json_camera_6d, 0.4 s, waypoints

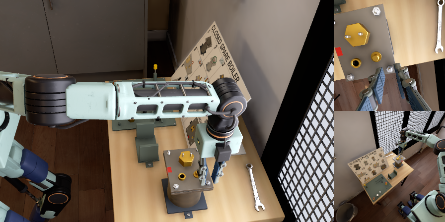R 112 173 951, -5 71 70, 98 -11 19, 23. Base. Camera 1735, 5 -71 -70
{"arm": {"position": [0.112, 0.173, 0.951], "rotation": [-0.211, -0.694, 0.688, 0.976, -0.113, 0.185], "gripper": 0.023}, "base": [0.000, 0.000, 0.000]}

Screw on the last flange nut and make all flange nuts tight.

{"arm": {"position": [0.111, 0.158, 0.941], "rotation": [-0.237, -0.692, 0.682, 0.970, -0.131, 0.204], "gripper": 0.023}, "base": [0.000, 0.000, 0.000]}
